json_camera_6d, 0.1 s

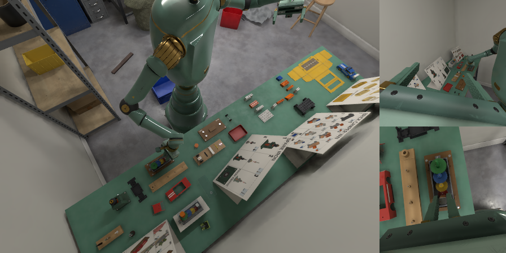R -147 189 1044, -36 59 72, -61 -73 30, 19. L 486 -529 842, -33 90 -30, -88 -18 43, 110. Base. Camera 1092, 2 -38 -93
{"right": {"position": [-0.147, 0.189, 1.044], "rotation": [-0.704, 0.336, -0.626, -0.614, -0.731, 0.298], "gripper": 0.019}, "left": {"position": [0.486, -0.529, 0.842], "rotation": [-0.329, -0.403, -0.854, -0.885, -0.185, 0.428], "gripper": 0.110}, "base": [0.000, 0.000, 0.000]}

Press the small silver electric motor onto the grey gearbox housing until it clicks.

{"right": {"position": [-0.146, 0.191, 1.050], "rotation": [-0.704, 0.337, -0.625, -0.615, -0.730, 0.299], "gripper": 0.009}, "left": {"position": [0.486, -0.529, 0.842], "rotation": [-0.329, -0.403, -0.854, -0.885, -0.185, 0.428], "gripper": 0.110}, "base": [0.000, 0.000, 0.000]}
